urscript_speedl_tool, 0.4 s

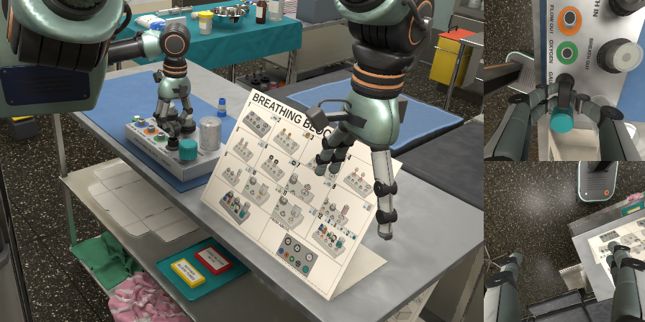R 170 374 563, 0 100 0, -34 0 94, 126, tips 0 -75 146, 12 74 147, -12 74 147. L -145 623 1213, -3 100 -1, 75 3 66, 9, tips 0 13 144, 12 -13 146, -12 -13 146. Base. Camera 736, 3 51 86, 100 -6 0

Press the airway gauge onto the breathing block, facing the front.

speedl(in_tool([0.002, -0.001, 0.000, 0.00, 0.00, 0.00]), a=5) # right
rq_move(0) # right
set_thumb([0.000, 0.000, 0.000]) # right
set_index([0.000, 0.000, 0.000]) # right
set_middle([0.000, 0.000, 0.000]) # right
speedl(in_tool([-0.001, 0.002, 0.039, 0.00, 0.00, 0.00]), a=5) # left
rq_move(255) # left
set_thumb([0.000, 0.000, 0.000]) # left
set_index([0.000, 0.000, 0.000]) # left
set_middle([0.000, 0.000, 0.000]) # left
set_base([0.000, 0.000, 0.000])
